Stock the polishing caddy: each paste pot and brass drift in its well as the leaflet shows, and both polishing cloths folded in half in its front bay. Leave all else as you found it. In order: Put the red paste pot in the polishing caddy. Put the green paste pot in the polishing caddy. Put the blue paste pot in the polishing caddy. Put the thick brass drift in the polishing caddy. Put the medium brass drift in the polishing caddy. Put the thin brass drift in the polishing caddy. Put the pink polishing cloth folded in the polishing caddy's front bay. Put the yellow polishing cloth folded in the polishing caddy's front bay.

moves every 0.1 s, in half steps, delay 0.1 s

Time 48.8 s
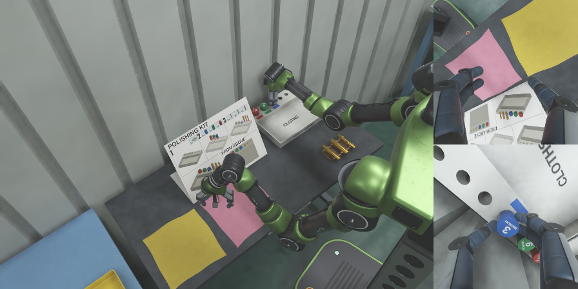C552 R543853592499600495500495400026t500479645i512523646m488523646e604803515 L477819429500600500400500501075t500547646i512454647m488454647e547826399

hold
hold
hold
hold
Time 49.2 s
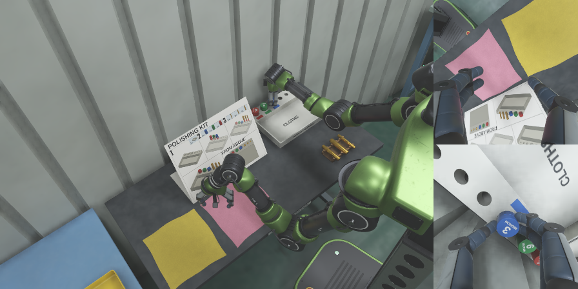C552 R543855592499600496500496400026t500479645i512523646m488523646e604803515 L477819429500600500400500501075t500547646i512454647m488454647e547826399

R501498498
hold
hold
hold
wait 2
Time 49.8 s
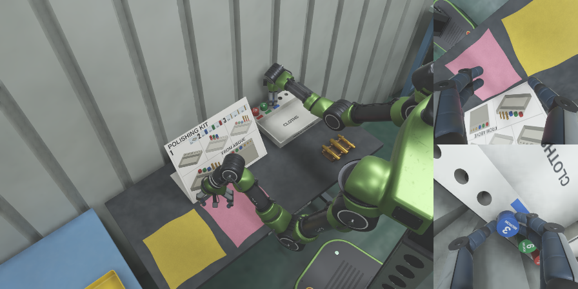C552 R543855592499600495499495400026t500479645i512523646m488523646e604803515 L477819429500600500400500501075t500547646i512454647m488454647e547826399

Rt500518494i500483494m500482494
hold
Rt500516495i500485495m500485495
Rt500507498i500494498m500494498
Rt500500499i500501500m500501500
Rt500499500i500502500m500502500
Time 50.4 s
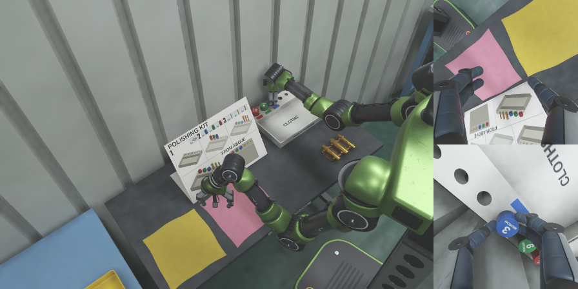C552 R543854592499600496499496400027t500479645i512523646m488523646e604803515 L477819429500600500400500501075t500547646i512454647m488454647e547826399

Rt500497500i500503500m500503500
Rt500496500i500504500m500504500
Rt500488500i500510500m500510500
Ri500508500m500508500
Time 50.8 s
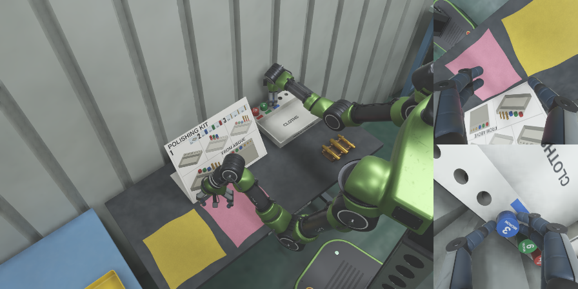C552 R543855592499600495499495400036t500474645i512528646m488528646e604803515 L477819429500600500400500501075t500547646i512454647m488454647e547826399

hold
hold
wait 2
R503476500t500506500i500494500m500494500
R504456498500502503500t500502500i500499500m500499500
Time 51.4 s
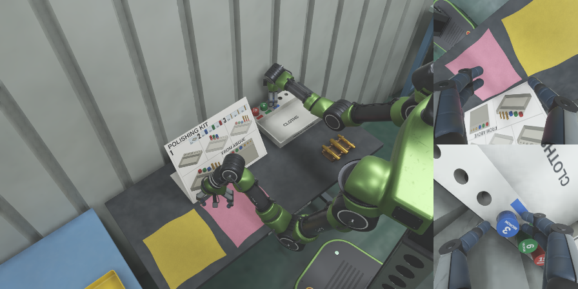C552 R543855592499600495499495400052t500465645i512534646m488534646e604803515 L477819429500600500400500501075t500547646i512454647m488454647e547826399

R505440496496514515500t500506499i500495499m500495499
R506438492491528528500t500502500i500497500m500497500
R507444488487542540500t500504501i500496501m500496501
R506452485482550547500t500503501i500496501m500496501
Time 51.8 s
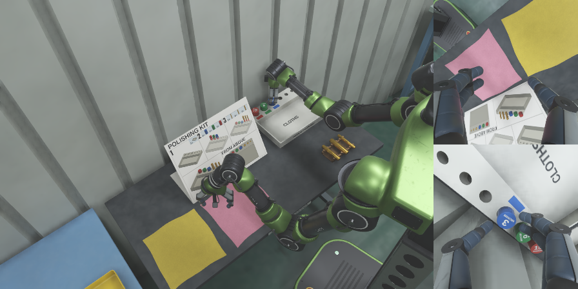C552 R543848592493600494494494400042t500470645i512530646m488530646e605804515 L477819429500600500400500501075t500547646i512454647m488454647e547826399

R508462479481554548500t500504500i500495500m500495500
R506468475480554550500i500498499m500498499
R507474470478554549500t500511497i500492498m500492498
R505478466477556548500t500502500i500498500m500498500
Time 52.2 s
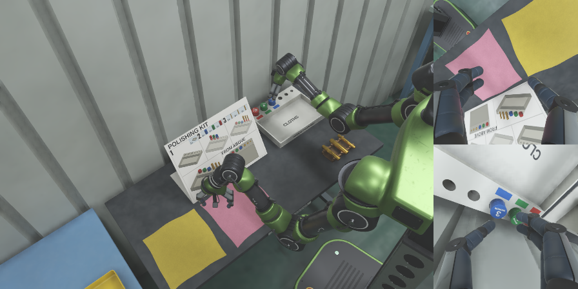C552 R543841589466594491471481406034t500474645i512525646m488525646e611809514 L477819429500600500400500501075t500547646i512454647m488454647e547826399

R505484466476556545500t500504499i500496499m500496499
R505488464475556544500t500497502i500501501m500501501
R504492461473556542500
R504492458472558541500
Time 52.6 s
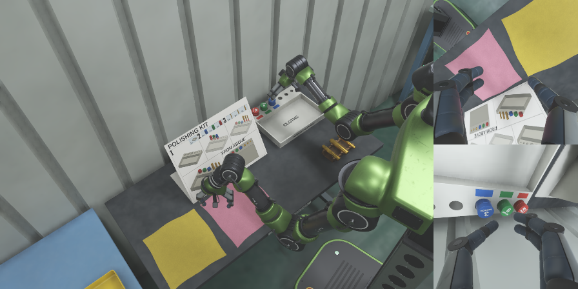C552 R543838584442581495452461422026t500479644i512521646m488522646e617815509 L477819429500600500400500501075t500547646i512454647m488454647e547826399

R502494457470558540500t500499500
R502496454468558539500
R502498454467558538500
R502498451468560536500
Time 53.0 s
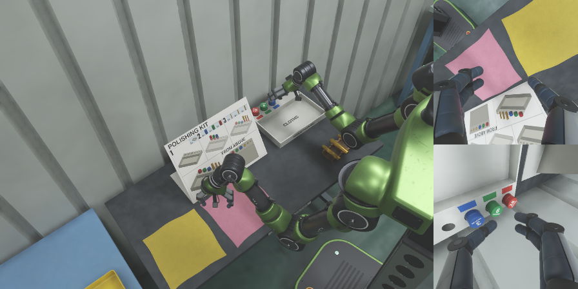C552 R543837578425566505442439446029t500476646i512523647m488523647e623821502 L477819429500600500400500501075t500547646i512454647m488454647e547826399

R502500451466560535500
R501500448466560532500
R501502448463560530500
R500502447461560528500
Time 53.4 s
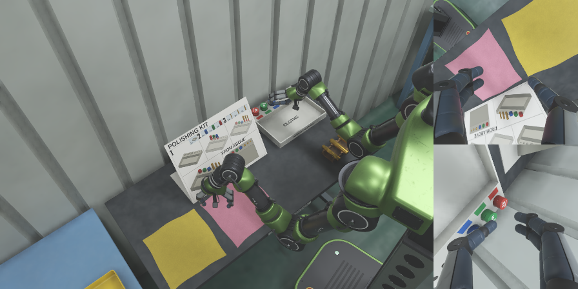C552 R543837571418554520443421478029t500476645i512523647m488523647e629826494 L477819429500600500400500501075t500547646i512454647m488454647e547826399

R500502447460560527500
R500502447459560524500
R498502446458558523500
R498502446457558520500
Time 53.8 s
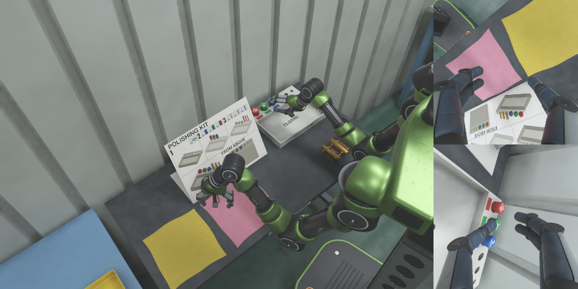C552 R542837564419547536454412512029t500476645i512523647m488523647e632829487 L477819429500600500400500501075t500547646i512454647m488454647e547826399

R496502445456558519500
R498502446455560516500
R499504444454560515500
R498504443453560512500
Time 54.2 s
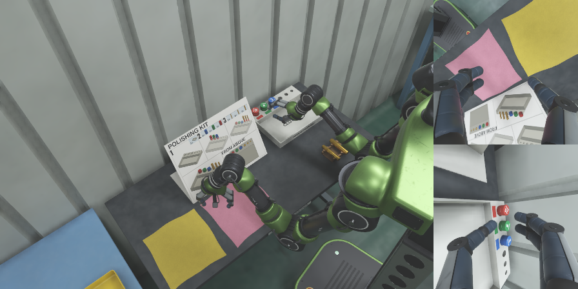C552 R542837557426548548469414540029t500476645i512523647m488523647e634831482 L477819429500600500400500501075t500547646i512454647m488454647e547826399

R498502443452558511500
R496502445451558508500
R496502445451558506500
R496502445449556502500
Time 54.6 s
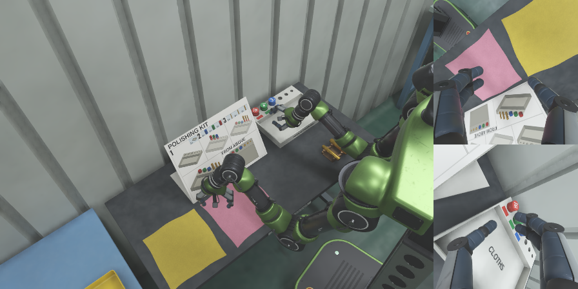C552 R542838547442558556496428570029t500476645i512523647m488523647e634831479 L477819429500600500400500501075t500547646i512454647m488454647e547826399

R496502445447556500500
R495502444447556498500
R495502444448556496500
R496502442448554493500
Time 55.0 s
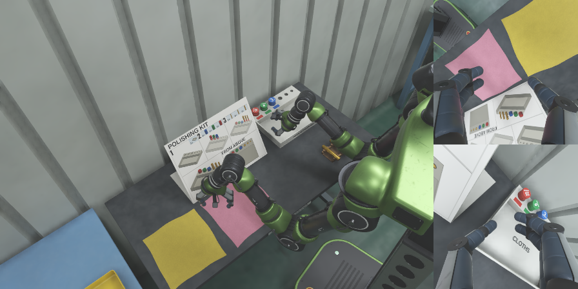C552 R541839540456571555517447583029t500476645i512523647m488523647e630830480 L477819429500600500400500501075t500547646i512454647m488454647e547826399

R498500443446554492500
R498502443444552488500
R496500445445552486500
R496500442445550484500
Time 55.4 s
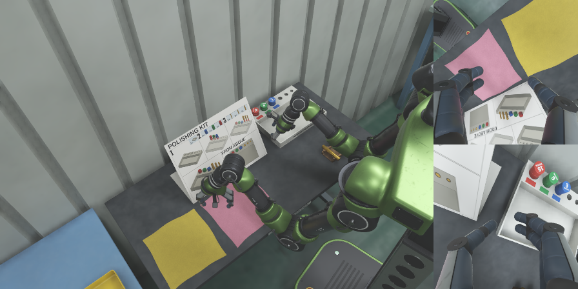C552 R541840530475588540543473586029t500476645i512523647m488523647e625828482 L477819429500600500400500501075t500547646i512454647m488454647e547826399

R496500442444550481500
R497500440444548478500
R497500440445548474500
R497500438446546472500
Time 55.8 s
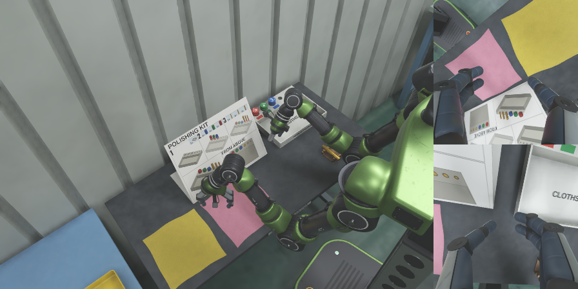C552 R540840522490597520562490578029t500476645i512523647m488523647e620826485 L477819429500600500400500501075t500547646i512454647m488454647e547826399

R495500436447544470500
R495498434448542469500
R497498438454536471500
R498496443464530475500
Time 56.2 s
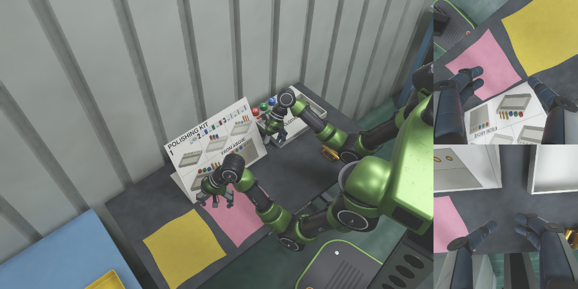C552 R539841510509599488580500560029t500476645i512523647m488523647e615823487 L477819429500600500400500501075t500547646i512454647m488454647e547826399

R499496462475520484500
hold
R502498491
hold
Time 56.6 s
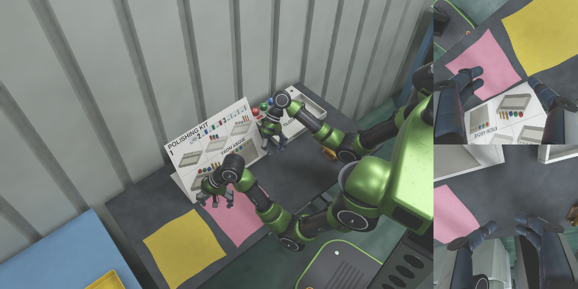C552 R539840503517594471587500549029t500476645i512523647m488523647e613822487 L477819429500600500400500501075t500547646i512454647m488454647e547826399

hold
hold
B499498501
B496490503
B492480506
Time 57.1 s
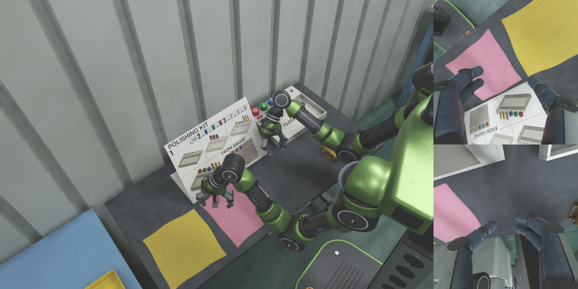C552 R539840503517594470587500548029t500476645i512523647m488523647e613822488 L477819429500600500400500501075t500547646i512454647m488454647e547826399

B487469509
B483459512
B480450514
B478444516
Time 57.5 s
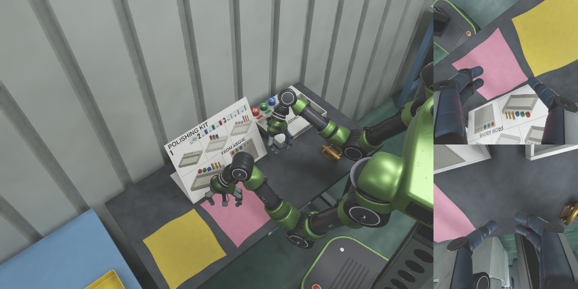C552 R548840506518594470586500551029t500476645i512523647m488523647e623823493 L487819430500600500400500499075t500547646i512454647m488454647e559826403

B476439518
B475436519
B474436519
B475438518
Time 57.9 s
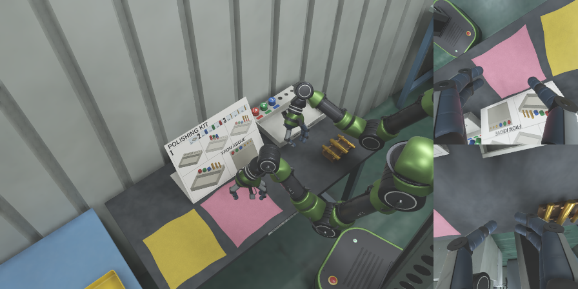C552 R567840515519594471584500555029t500476645i512523647m488523647e642822505 L510819436500600500400500494075t500547646i512454647m488454647e582826412

B476441517
B479446516
B481453514
B485462511
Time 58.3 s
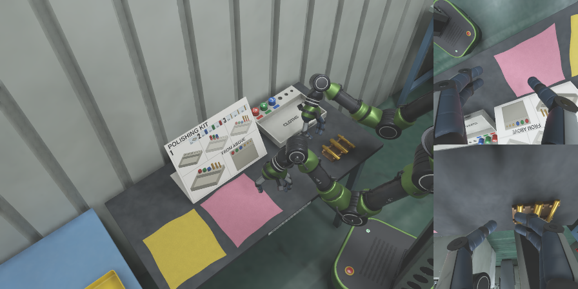C552 R583840523520594472581500559029t500476645i512523647m488523647e660822518 L531819442500600500401500489075t500547646i512454647m488454647e605826422

B488472508
B493482505
hold
hold
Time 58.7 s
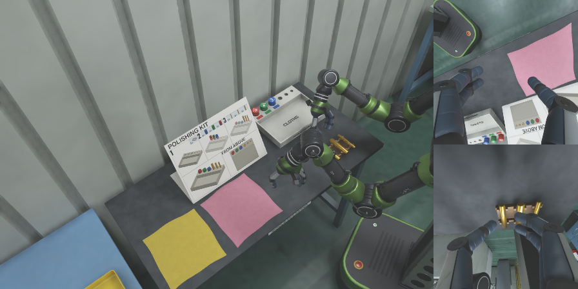C552 R595840530521594472579500561029t500476645i512523647m488523647e670822525 L544819447500600500401500486075t500547646i512454647m488454647e617826428

hold
hold
hold
hold
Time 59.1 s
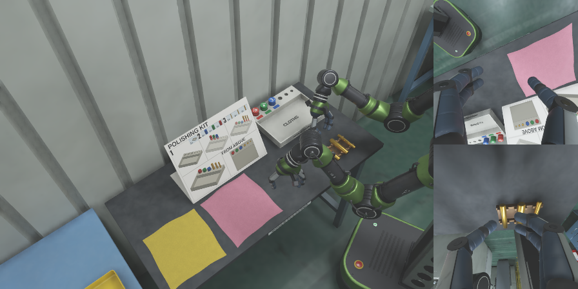C552 R594841529521594473579500561029t500476645i512523647m488523647e670822525 L543820447500600500401500486075t500547646i512454647m488454647e617826428

hold
hold
hold
R520502492
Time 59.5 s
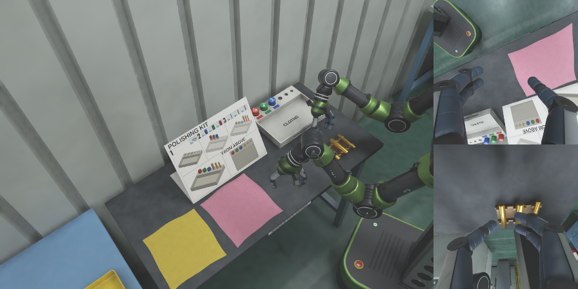C552 R594840529521594473579500561029t500476645i512523647m488523647e670822525 L544819447500600500401500486075t500547646i512454647m488454647e617826428

R543502483
R574500472
R592498466
R591516467500502500500
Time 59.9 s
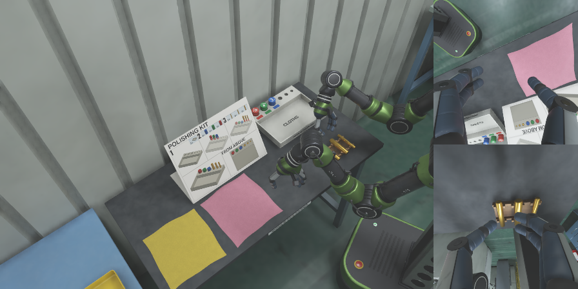C552 R597841528521594473579500561029t500476645i512523647m488523647e674825524 L544819447500600500401500486075t500547646i512454647m488454647e617826428

R577536473
R550550482
R527554490
R511540497
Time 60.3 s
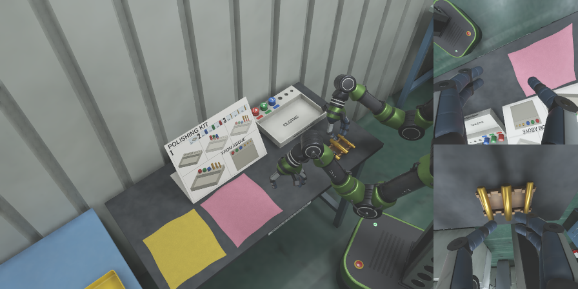C552 R611845523521594473580500560029t500476645i512523647m488523647e686830519 L544819447500600500401500486075t500547646i512454647m488454647e617826428

hold
hold
hold
hold
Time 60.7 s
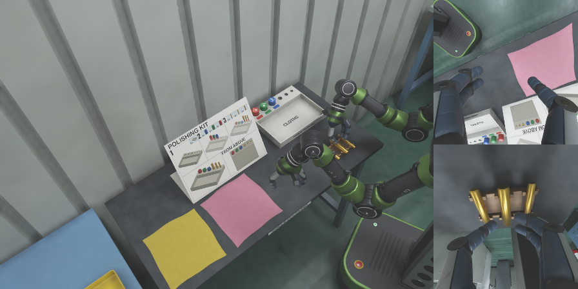C552 R612850522521594472580500560029t500476645i512523647m488523647e688831518 L544819447500600500401500486075t500547646i512454647m488454647e617826428

R503516500
R503532500
R503544500
R503546500501500501500
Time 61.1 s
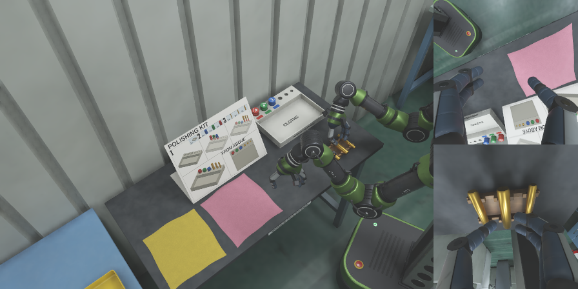C552 R612852523521594473580500560029t500476645i512523647m488523647e689831518 L544819447500600500401500486075t500547646i512454647m488454647e617826428

R503546500
R503542500
R503530500
hold
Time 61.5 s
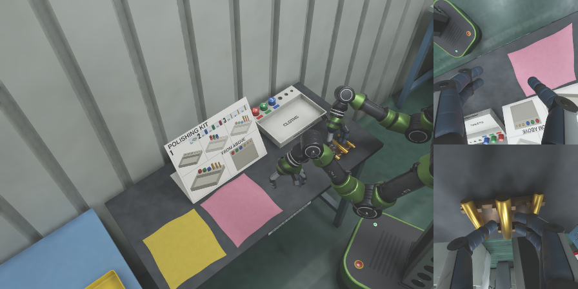C552 R612860523521594473580500561029t500476645i512523647m488523647e691832517 L544819447500600500401500486075t500547646i512454647m488454647e617826428

hold
hold
hold
Rt500504500i500496500m500496500
Rt500505500i500495500m500495500
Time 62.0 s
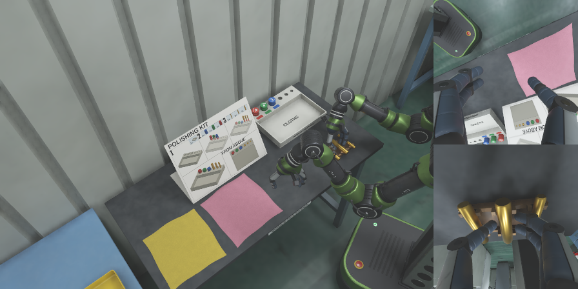C552 R612861523521594473580500560029t500476645i512523647m488523647e692832517 L544819447500600500401500486075t500547646i512454647m488454647e617826428

Rt500505500i500495500m500495500
Rt500505500i500495500m500495500
Rt500505500i500495500m500495500
Rt500501500i500499500m500499500
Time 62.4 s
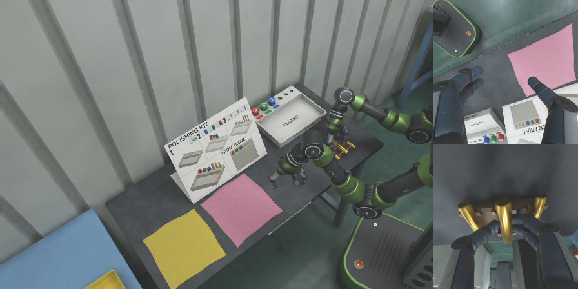C552 R612861523521594473580500560018t500482646i512517647m488517647e692832517 L544819447500600500401500486075t500547646i512454647m488454647e617826428

Rt500506497i500496498m500495498
Rt500512494i500491496m500491496
Rt500516493i500488495m500487495
R501498499
hold
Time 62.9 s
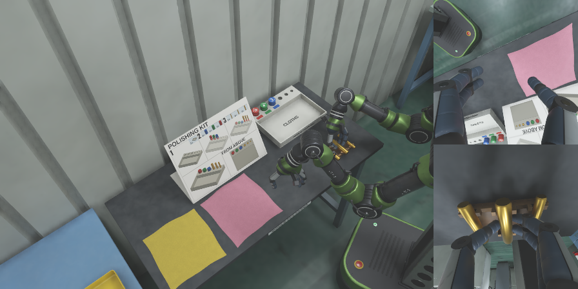C552 R612861523521594473580500560016t500483645i512516646m488517646e692832517 L544819447500600500401500486075t500547646i512454647m488454647e617826428

hold
R503472500
R501446501500498503500
R496412510508494514500
R487392521518488530500
R474396539528482543500
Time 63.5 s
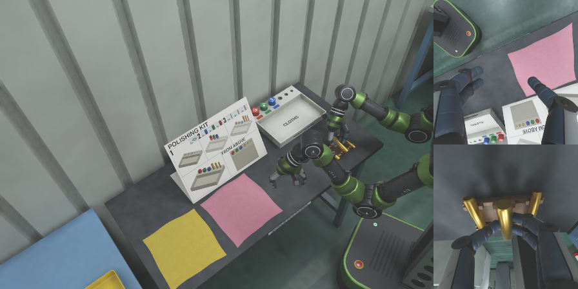C552 R612855523519595474579501561015t500483645i512516646m488516646e691831517 L544819447500600500401500486075t500547646i512454647m488454647e617826428

R464412558535478553500
R453436574538476558500
R444454589540476561500
R437468598540476561500
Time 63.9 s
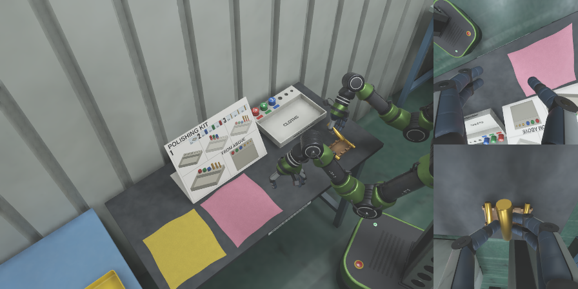C552 R608843529500599488573508568015t500483645i512516646m488516646e690831518 L544819447500600500401500486075t500547646i512454647m488454647e617826428

R434478604540476561500
R430486608540476561500
R428490612542476563500
R425494615542474563500
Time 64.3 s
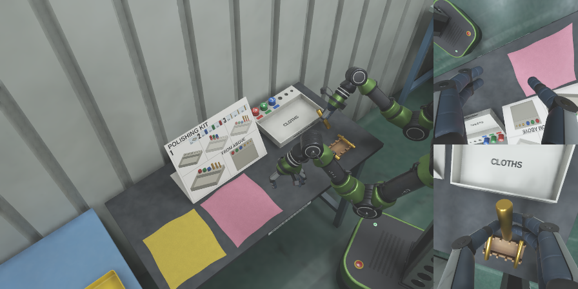C552 R595838547465593509557514581015t500483645i512516646m488516646e691831520 L544819447500600500401500486075t500547646i512454647m488454647e617826428

R424496617542476563500
R422496621542476563500
R421494622542476563500
R420490624540476561500
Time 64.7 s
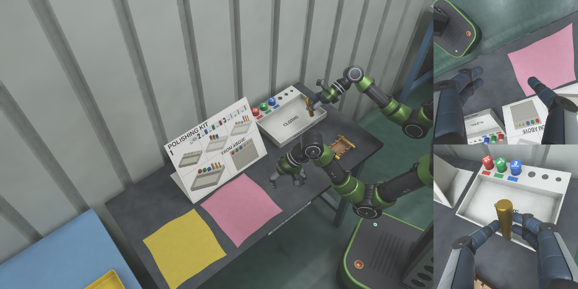C552 R582837565435573520541512591015t500483645i512516646m488516646e691831523 L544819447500600500401500486075t500547646i512454647m488454647e617826428

R422488621536478557500
R432484608529482547500
R444482589522488537500
R464484558514492523500
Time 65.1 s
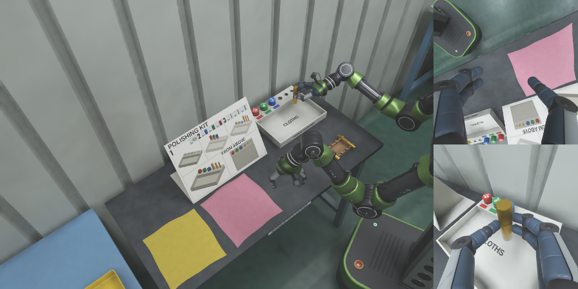C552 R571835581416549522528504596015t500483644i512516646m488516646e686827532 L544819447500600500401500486075t500547646i512454647m488454647e617826428

hold
hold
hold
R503496500501502501500
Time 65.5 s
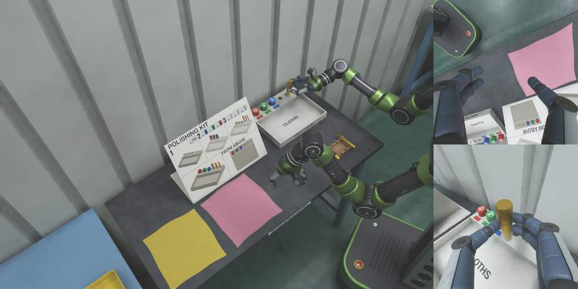C552 R565833591409536521523500597015t500483644i512516646m488516646e682825537 L544819447500600500401500486075t500547646i512454647m488454647e617826428

hold
R501498499
R501498499
hold
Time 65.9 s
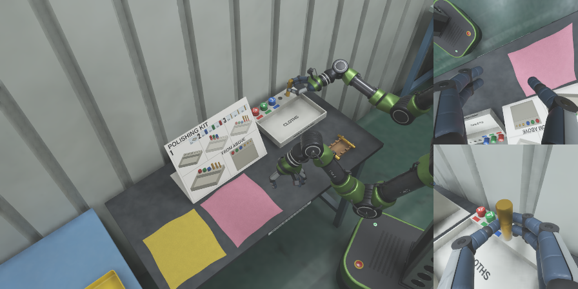C552 R565833591409535522524500597015t500483644i512516646m488516646e682825537 L544819447500600500401500486075t500547646i512454647m488454647e617826428

B496498499
B492495497
B492495497
hold
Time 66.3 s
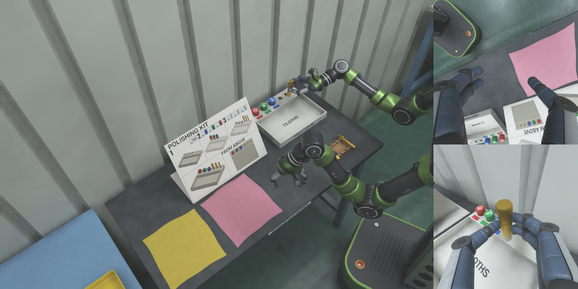C552 R566833591409536523524500597015t500483644i512516646m488516646e684825537 L545820447500600500401500486075t500547646i512454647m488454647e619826428

hold
hold
Rt500513495i500488495m500488495
hold
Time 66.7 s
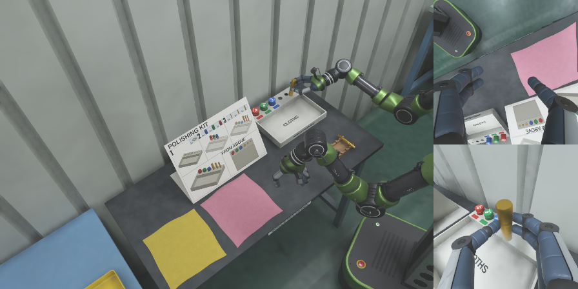C552 R568833592409535523524500597015t500483644i512516646m488516646e686825537 L547819448500600500401500487075t500547646i512454647m488454647e620826429

hold
hold
hold
hold
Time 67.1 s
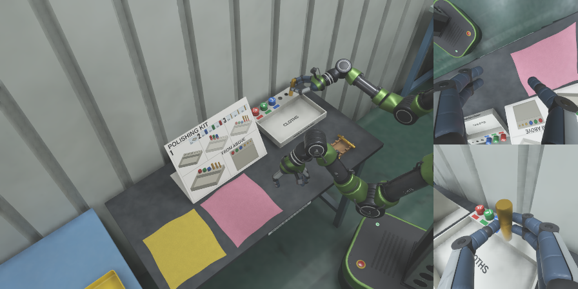C552 R568833592409535523524500597015t500483645i512516646m488516646e686825537 L547819448500600500401500487075t500547646i512454647m488454647e620826429

hold
hold
hold
hold
R486498508
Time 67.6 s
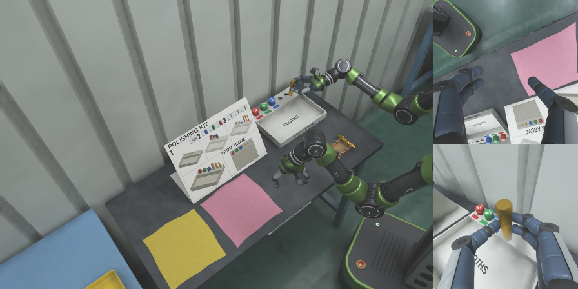C552 R568833592409535523524500597015t500483645i512516646m488516646e685825537 L547819448500600500401500487075t500547646i512454647m488454647e620826429

R466498520
R442496535
R429498542
R438516537
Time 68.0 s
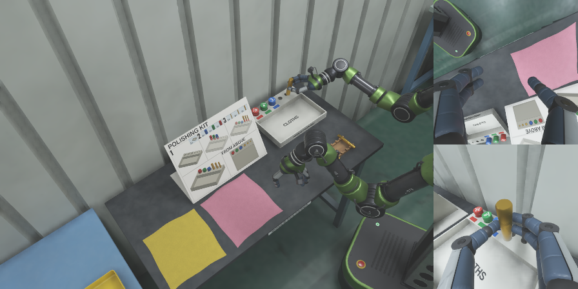C552 R564833594409535523524500597015t500483645i512516646m488516646e682822540 L547819448500600500401500487075t500547646i512454647m488454647e620826429

R459538524
R482552510
R494552503
R500534500
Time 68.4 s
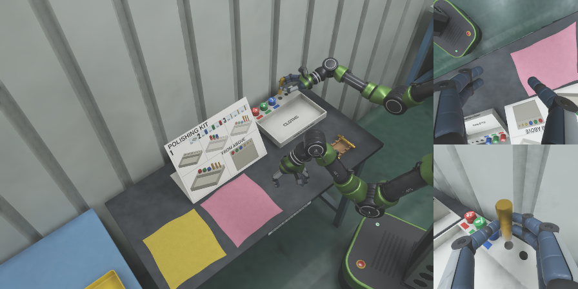C552 R556838599409535523524500597015t500483645i512516646m488516646e675817545 L547819448500600500401500487075t500547646i512454647m488454647e620826429

hold
hold
R504500499
hold
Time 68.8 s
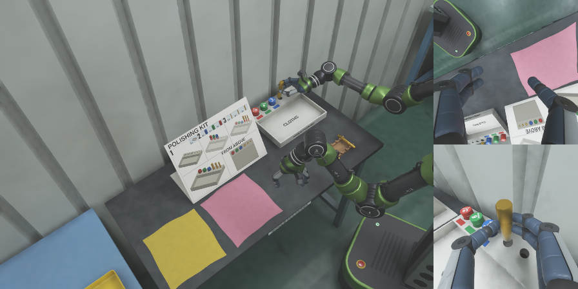C552 R555842599409535523524500597015t500483645i512516646m488516646e674816546 L547819448500600500401500487075t500547646i512454647m488454647e620826429

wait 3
R503496497
hold
hold
R503496497499500499500
R503496497499500490500
R503496497499500482500
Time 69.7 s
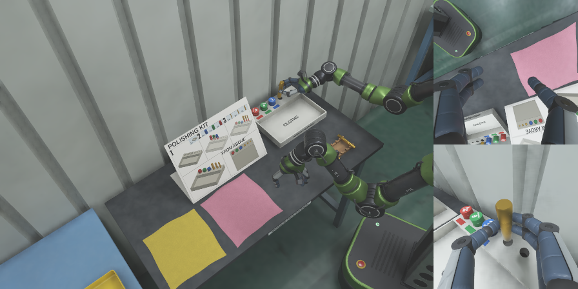C552 R555843599409535523524500597015t500483645i512516646m488516646e675816545 L547819448500600500401500487075t500547646i512454647m488454647e620826429

R501496496
R503500497500500489500
R503504497
R501508499
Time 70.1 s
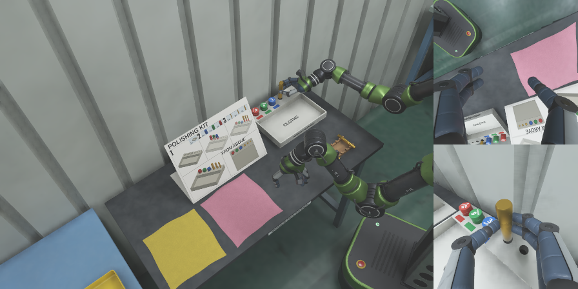C552 R556843599412543523524499597015t500483645i512516646m488516646e674816546 L547819448500600500401500487075t500547646i512454647m488454647e620826429

R501510499
R501512499
R503512497
R503512497
